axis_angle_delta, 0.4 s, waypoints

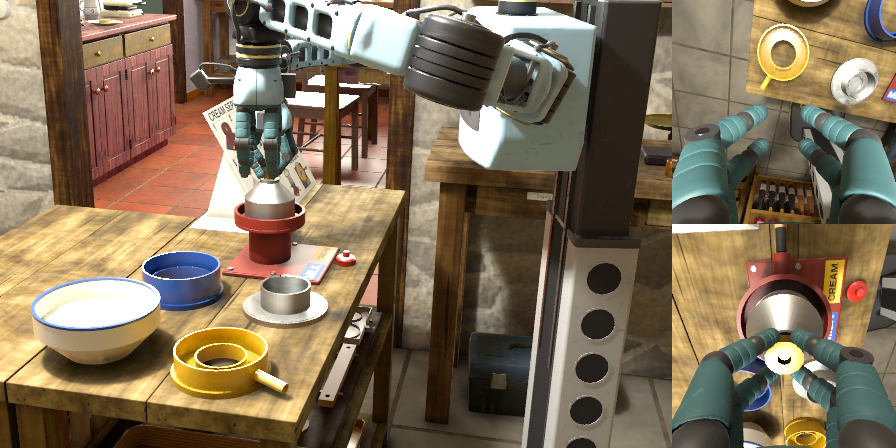R 469 -180 193, 0 0 -100, -97 24 0, 8, tips 20 -11 130, 19 14 130, -19 13 130, -19 -12 130. L 446 274 329, 0 0 -100, 0 -100 0, 29, tips 19 22 131, 19 -22 131, -19 -22 131, -19 23 131. Base. Camera 342 1397 631, 0 -94 -33, -100 0 2

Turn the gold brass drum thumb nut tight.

right position: 0.0 0.0 0.0; rotation: 0.00 0.00 -1.00 65.3; gripper: 0.0; thumb: -0.1 1.2 -0.5; index: 0.0 -2.0 -0.9; middle: 0.0 -1.8 -0.9; ring: 0.0 2.0 -1.0
left position: 0.0 0.0 0.0; gripper: 2.9; thumb: 0.0 0.0 0.0; index: 0.0 0.0 0.0; middle: 0.0 0.0 0.0; ring: 0.0 0.0 0.0
